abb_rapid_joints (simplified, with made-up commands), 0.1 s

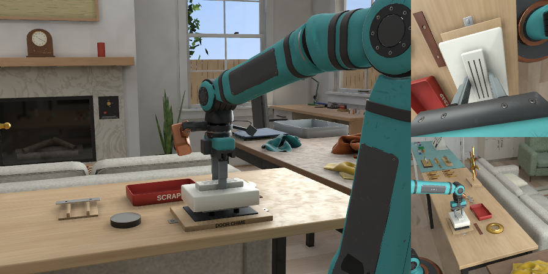R joints -7 -16 122 0 74 -79, 482 49 92, 1 0 -100, -100 8 -1, 39. Camera -488 480 374, 92 -37 -15, -38 -93 -2
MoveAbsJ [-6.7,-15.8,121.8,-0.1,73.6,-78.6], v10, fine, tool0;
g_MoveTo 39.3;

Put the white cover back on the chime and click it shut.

MoveAbsJ [-6.7,-15.5,123.1,-0.1,72.0,-78.7], v80, fine, tool0;
g_MoveTo 29.5;
